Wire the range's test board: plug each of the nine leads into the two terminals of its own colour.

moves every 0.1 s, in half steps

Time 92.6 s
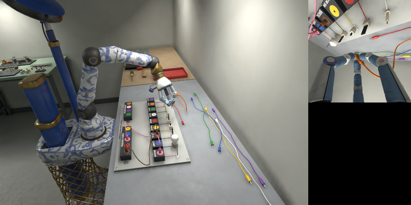C531 R514631475538581455583491555014t500478647i513501645m491498643e419559472

R430498600556552456500
R428504602556554458500
R424510604556556462500
R424518608554556468500
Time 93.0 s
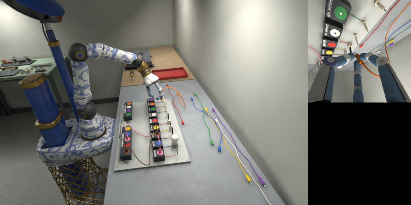C531 R499632496549582470587452509014t500478647i513501645m491498643e401554478

R426528608550556472500
R434542596542550478500
R446554578532538484500
R464558552518522492500
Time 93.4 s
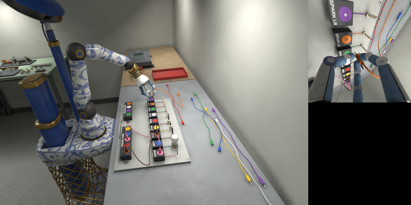C531 R486641515553581476575442469014t500478647i513501645m491498643e398554481

R482550526508510498500
R494530508
R498510502
hold
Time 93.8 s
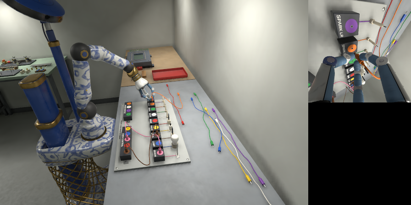C531 R484646517552582476574442466014t500478647i513501645m491498643e402555481

hold
hold
hold
R500506502498498498500
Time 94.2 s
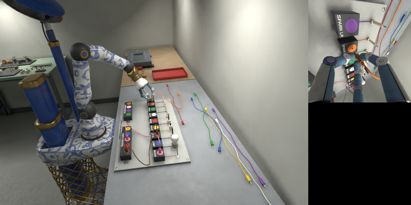C531 R484646517552582476574442466014t500478647i513501645m491498643e402555481

R500514504496496498500
R498516504
R498516502498498500500
R500514500
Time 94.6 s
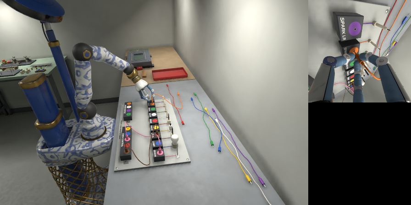C531 R484650518554581475574441469014t500478647i513501645m491498643e405555481

R500512500e514502494
R500510500
R500510500
R500510500
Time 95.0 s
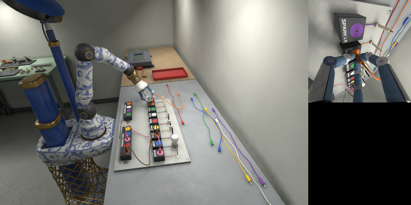C531 R484651518554581475574441469014t500478647i512501645m491498643e408556481

R500510498
hold
R500504500
hold
